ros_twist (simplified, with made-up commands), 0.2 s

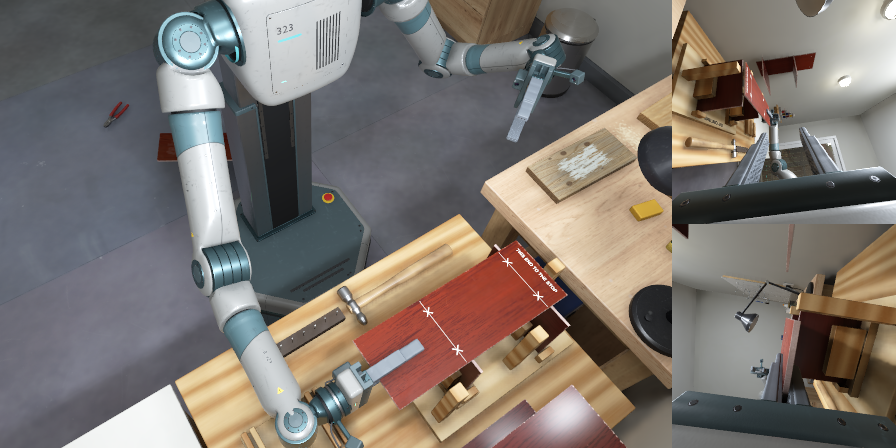R 720 -129 1013, 0 100 -1, 1 -1 -100, 5. L 464 323 1129, 53 -85 0, 0 0 100, 57. Base. Camera 897 -455 1987, -43 30 -85, 54 84 3

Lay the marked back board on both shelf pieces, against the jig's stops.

right_twist: {linear: {x: -0.002, y: -0.001, z: -0.008}, angular: {x: 0.00, y: 0.00, z: 0.00}}
right_gripper: {position: 0.000}
left_twist: {linear: {x: -0.001, y: -0.002, z: 0.001}, angular: {x: 0.00, y: 0.00, z: 0.00}}
left_gripper: {position: 0.057}
cmd_vel: {linear: {x: 0.000, y: 0.000}, angular: {z: 0.00}}
